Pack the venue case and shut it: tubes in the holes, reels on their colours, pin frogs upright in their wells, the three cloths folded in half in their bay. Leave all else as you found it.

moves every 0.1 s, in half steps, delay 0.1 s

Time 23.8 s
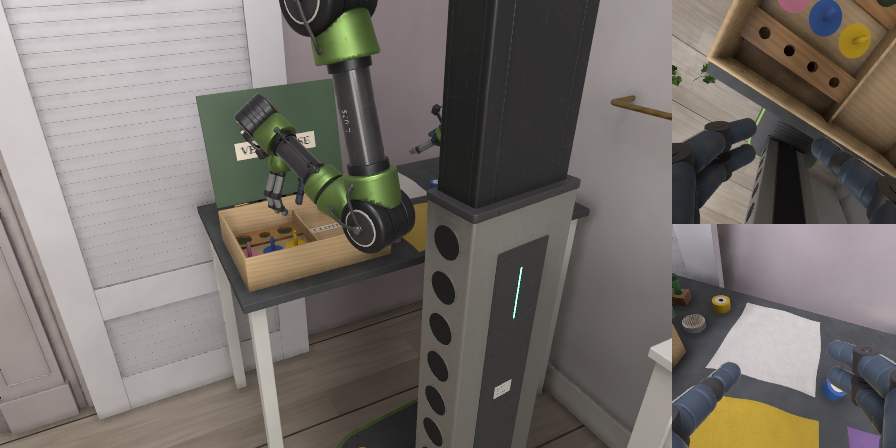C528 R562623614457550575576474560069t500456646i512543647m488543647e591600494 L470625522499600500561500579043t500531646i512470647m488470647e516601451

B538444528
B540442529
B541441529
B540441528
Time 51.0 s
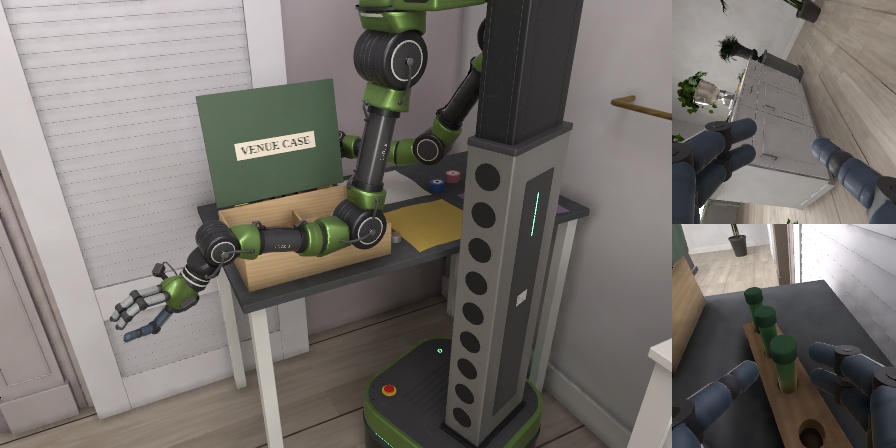C528 R453663632414542472469500595040t500471645i512528646m488528647e571628623 L394652443426522436495593537043t500531646i512470647m488470646e510637515

hold
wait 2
Rt500505500i500495500m500495500
hold
R503500501t500505500m500495500
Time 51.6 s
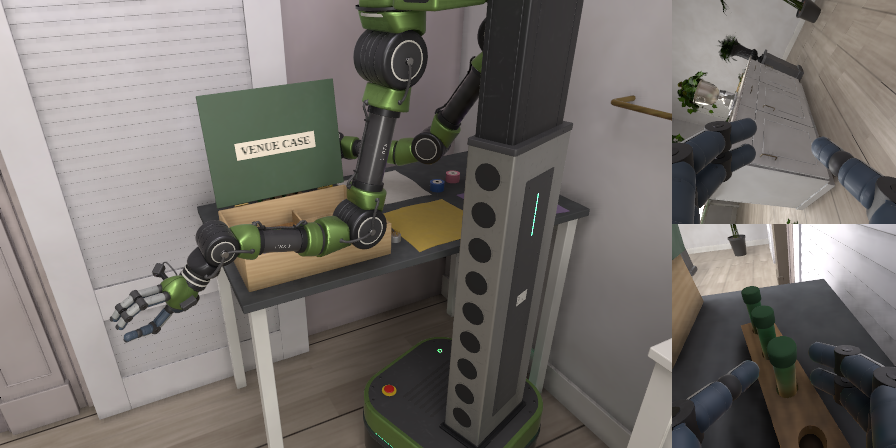C528 R452664632414542472469500595038t500472645i512527646m488527647e570628623 L394652443426522436495593537043t500531646i512470647m488470646e510637515

Rt500505500i500496500m500495500
Rt500505500i500496500m500495500
Rt500505500i500496500m500495500
Rt500505500i500496500m500495500
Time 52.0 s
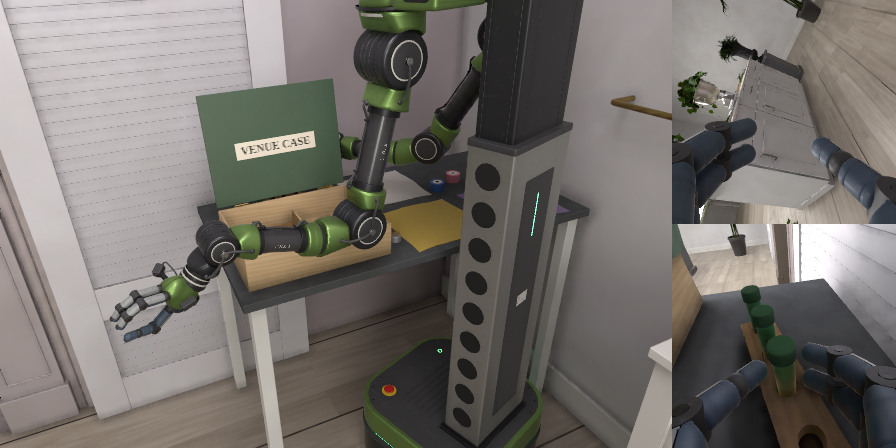C528 R452664632414542472469500595025t500479645i512522646m488521647e570628623 L394652443426522436495593537043t500531646i512470647m488470646e510637515

Rt500505500i500496500m500495500
Rt500505500i500496500m500495500
Rt500505500i500496500m500495500
Rt500499500i500496500m500499500
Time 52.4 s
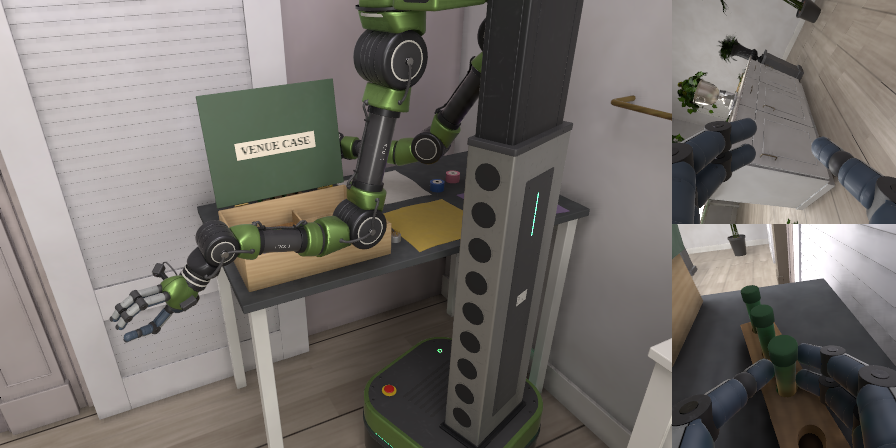C528 R452664632414542472469500595015t500484646i512517646m488516647e570628623 L394652443426522436495593537043t500531646i512470647m488470646e510637515

Rt500501499i500500501m500498499
Rt500506498i500497499m500495498
Rt500512495i500494497m500492497
Rt500514494i500491496m500489496
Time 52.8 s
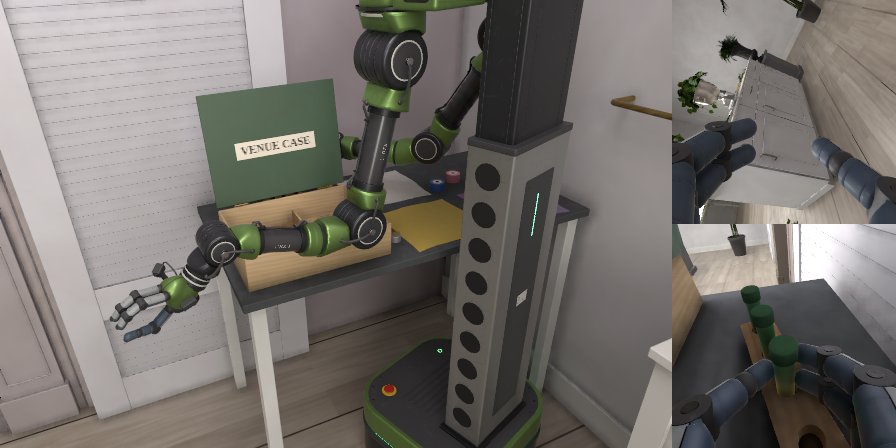C528 R452664632414542472469500595013t500485645i512516647m488515647e570628623 L394652443426522436495593537043t500531646i512470647m488470646e510637515

hold
Ri500491497
Rt500511496m500488496
hold
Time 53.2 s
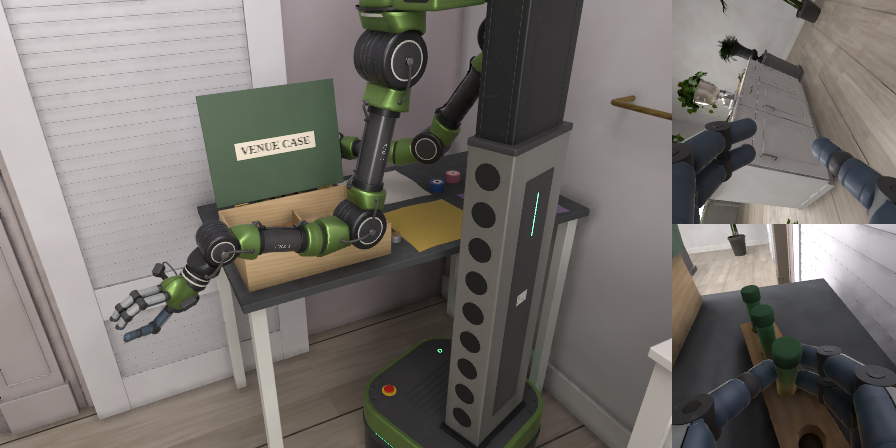C528 R452664632414542472469500595011t500487644i512515646m488515647e570628623 L394652443426522436495593537043t500531646i512470647m488470646e510637515

R503490501
R504482500
R504464500
R505452501
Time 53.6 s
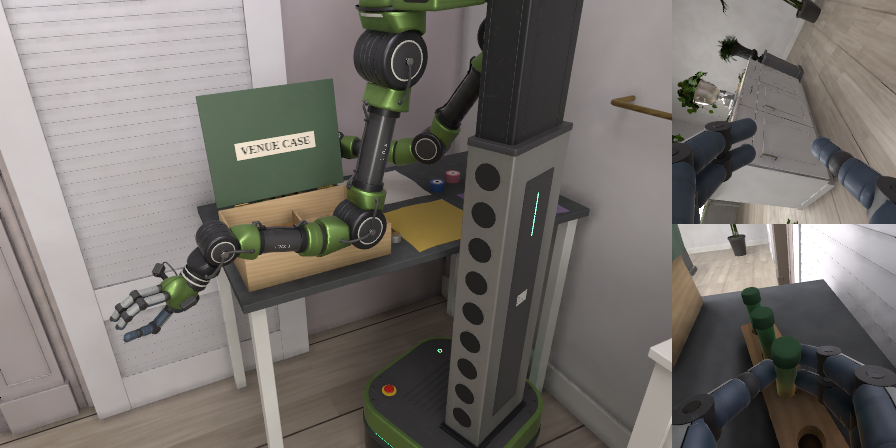C528 R452663632414542472469500595011t500487645i512515646m488515647e570628623 L394652443426522436495593537043t500531646i512470647m488470646e510637515

R524442516500504500500
R547444532500510500500
R576454548498516501500
R593466554498520501500
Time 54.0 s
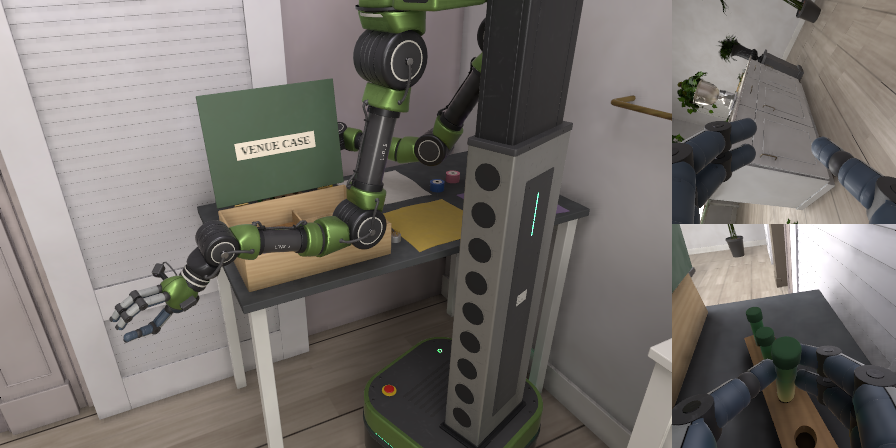C528 R455655634413543474471500596011t500487645i512515646m488515647e573630622 L394652443426522436495593537043t500531646i512470647m488470646e510637515

R606478555499524503500
R613486551501528502500
R616488542501530502500
R618488529500532500500
